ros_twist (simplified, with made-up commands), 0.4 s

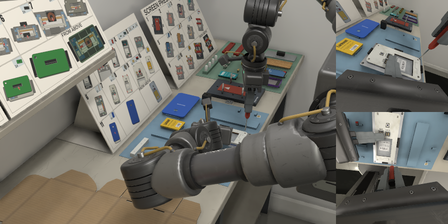R 363 -260 111, 0 0 -100, 37 -93 0, 14. L 439 -209 34, 19 -88 -42, -98 -21 0, 0. Base. Camera 17 1048 823, 36 -79 -49, -90 -43 4

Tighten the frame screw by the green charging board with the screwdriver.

right_twist: {linear: {x: -0.001, y: 0.000, z: -0.025}, angular: {x: 0.01, y: 0.02, z: 0.07}}
right_gripper: {position: 0.000}
left_twist: {linear: {x: 0.000, y: 0.000, z: 0.000}, angular: {x: 0.00, y: 0.00, z: 0.00}}
left_gripper: {position: 0.000}
cmd_vel: {linear: {x: 0.000, y: 0.000}, angular: {z: 0.000}}
